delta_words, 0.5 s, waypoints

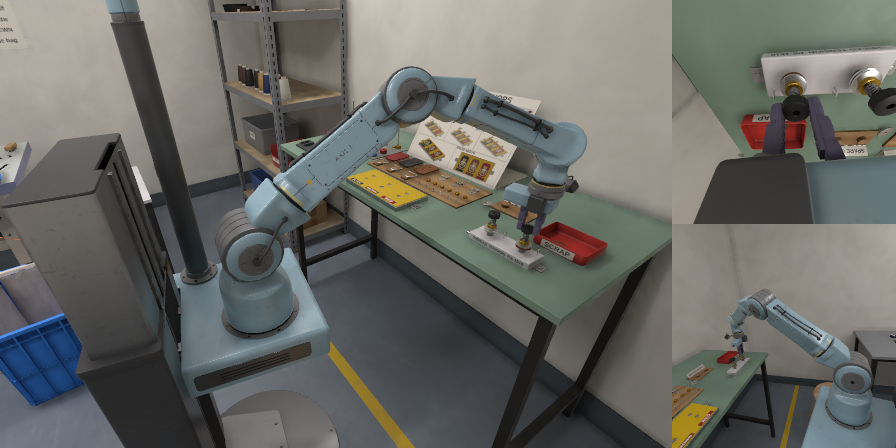R 437 447 696, 0 100 0, -66 0 75, 24. Base. Camera 1386, -2 52 86, 100 3 0

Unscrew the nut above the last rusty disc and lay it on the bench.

R right 4 away 12 ccw 64 close 10 B500500500
